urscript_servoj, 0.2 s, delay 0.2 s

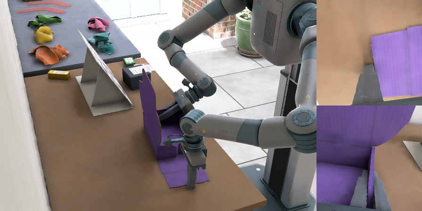R joints 52 25 -107 118 -15 -99 106, 552 -76 32, 87 -4 -50, -5 -100 0, 9. L joints 60 53 -83 104 68 -78 49, 544 328 12, 0 0 -100, -5 -100 0, 0. Torso joints 761. Base. Camera 937 1270 959, -24 -82 -52, -96 29 -1
servoj([0.9017, 0.4341, -1.8752, 2.0655, -0.2616, -1.7271, 1.8505]) # right
rq_move(238) # right
servoj([1.0429, 0.9300, -1.4508, 1.8136, 1.1829, -1.3540, 0.8617]) # left
rq_move(255) # left
set_torso([0.761])
set_base([0.000, 0.000, 0.0000])

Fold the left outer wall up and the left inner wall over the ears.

servoj([0.9017, 0.4334, -1.8746, 2.0651, -0.2606, -1.7266, 1.8507]) # right
rq_move(247) # right
servoj([1.0160, 0.9721, -1.4016, 1.7956, 1.3026, -1.2623, 0.7641]) # left
set_base([0.000, 0.000, -0.0005])
